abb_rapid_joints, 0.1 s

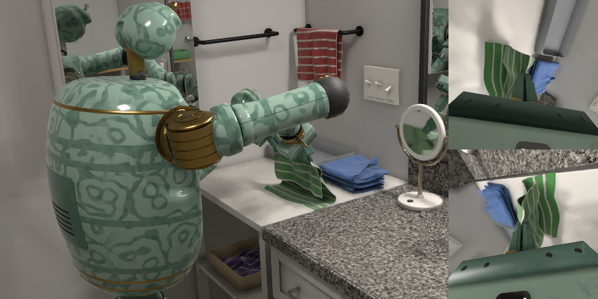R joints 107 17 -113 99 72 -62 28, 577 -3 1000, 60 23 -76, -80 11 -59, 2. L joints 41 -10 -11 103 33 -128 -42, 593 142 1006, 60 4 -80, 80 -11 59, 2. Torso joints 336. Base. Camera -491 -1184 1508, 53 80 -28, 82 -57 -7
T_ROB_R: MoveAbsJ [107.4,17.4,-113.1,98.7,71.6,-62.0,28.1], vmax, fine, tool0;
T_ROB_R: g_MoveTo 2.0;
T_ROB_L: MoveAbsJ [41.3,-9.6,-11.4,102.8,33.4,-128.2,-41.9], vmax, fine, tool0;
T_ROB_L: g_MoveTo 2.4;
Set_torso [335.5];
Set_base [0.0,0.0,0.0];

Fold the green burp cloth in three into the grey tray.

T_ROB_R: MoveAbsJ [109.2,17.4,-112.9,102.0,64.9,-67.4,35.5], vmax, fine, tool0;
T_ROB_R: g_MoveTo 0.0;
T_ROB_L: MoveAbsJ [40.9,-6.3,-14.4,106.9,31.6,-121.2,-42.6], vmax, fine, tool0;
T_ROB_L: g_MoveTo 4.9;
Set_base [-0.2,-0.1,0.0];
